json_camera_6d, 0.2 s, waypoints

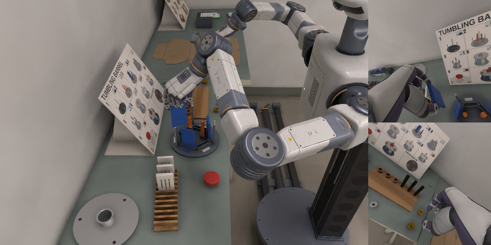R 160 -307 1302, 5 77 64, -99 -2 10, 12, tips 15 28 124, 15 66 126, 7 43 74, -10 40 66, -21 39 59. L -20 -57 906, -2 67 74, 92 -27 27, 31, tips 15 -14 124, 15 -76 125, 6 -45 63, -10 -42 56, -22 -42 51. Base. Camera 771, -5 -77 -63
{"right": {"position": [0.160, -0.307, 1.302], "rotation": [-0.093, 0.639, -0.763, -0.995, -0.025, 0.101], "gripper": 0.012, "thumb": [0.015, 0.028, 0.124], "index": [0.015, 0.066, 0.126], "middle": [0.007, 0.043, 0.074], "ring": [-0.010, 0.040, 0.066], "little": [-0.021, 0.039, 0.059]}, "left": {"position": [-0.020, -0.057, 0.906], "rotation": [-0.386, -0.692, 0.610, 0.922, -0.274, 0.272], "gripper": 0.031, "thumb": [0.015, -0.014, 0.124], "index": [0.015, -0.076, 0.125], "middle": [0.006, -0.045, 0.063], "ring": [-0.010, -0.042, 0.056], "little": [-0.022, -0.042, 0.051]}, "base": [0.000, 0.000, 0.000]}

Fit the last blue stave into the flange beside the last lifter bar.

{"right": {"position": [0.160, -0.307, 1.302], "rotation": [-0.090, 0.639, -0.764, -0.995, -0.023, 0.099], "gripper": 0.011, "thumb": [0.015, 0.028, 0.124], "index": [0.015, 0.065, 0.125], "middle": [0.007, 0.043, 0.074], "ring": [-0.010, 0.041, 0.066], "little": [-0.021, 0.040, 0.058]}, "left": {"position": [-0.011, -0.094, 0.950], "rotation": [-0.456, -0.673, 0.583, 0.889, -0.322, 0.325], "gripper": 0.016, "thumb": [0.016, -0.030, 0.122], "index": [0.017, -0.061, 0.122], "middle": [0.006, -0.045, 0.063], "ring": [-0.010, -0.042, 0.057], "little": [-0.022, -0.042, 0.051]}, "base": [0.000, 0.000, 0.000]}
